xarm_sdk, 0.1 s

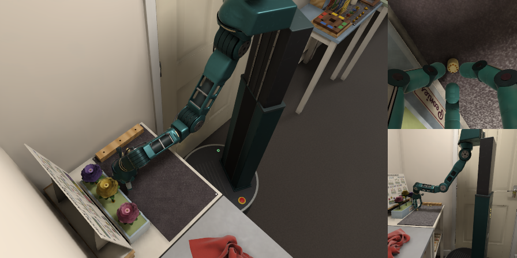R 552 149 44, 0 0 -100, -87 49 0, 22, tips 0 -19 153, 17 10 152, -17 10 152. Base. Camera 535 765 1249, -23 -53 -81, -94 34 5
arm.set_servo_cartesian([551.6, 149.1, 43.7, -180.0, -0.2, -119.5])
arm.set_gripper_position(125)
arm.move_thumb(0.0, -19.0, 152.8)
arm.move_index(16.7, 9.7, 152.1)
arm.move_middle(-16.5, 9.5, 152.3)
base.move(0.0, 0.0, 0.0)

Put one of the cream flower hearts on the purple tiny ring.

arm.set_servo_cartesian([551.5, 148.2, 26.6, -180.0, -0.2, -119.5])
arm.set_gripper_position(127)
arm.move_index(16.9, 10.2, 152.2)
arm.move_middle(-16.9, 9.6, 152.4)
